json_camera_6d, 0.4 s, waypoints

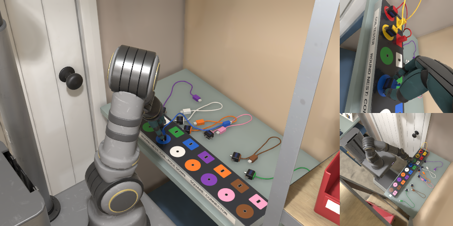R -24 58 1345, 29 81 52, 9 -56 82, 12, tips 12 22 104, 13 55 105, 6 38 53. Base. Camera 1838, 1 -76 -65
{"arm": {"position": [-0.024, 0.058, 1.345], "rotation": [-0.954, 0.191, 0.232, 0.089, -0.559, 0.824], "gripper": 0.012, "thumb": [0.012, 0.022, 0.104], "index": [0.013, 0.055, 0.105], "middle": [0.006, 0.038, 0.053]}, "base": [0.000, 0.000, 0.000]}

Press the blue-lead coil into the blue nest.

{"arm": {"position": [-0.024, 0.066, 1.349], "rotation": [-0.951, 0.200, 0.236, 0.088, -0.558, 0.825], "gripper": 0.000, "thumb": [0.016, 0.052, 0.091], "index": [0.018, 0.025, 0.091], "middle": [0.006, 0.038, 0.053]}, "base": [0.000, 0.000, 0.000]}
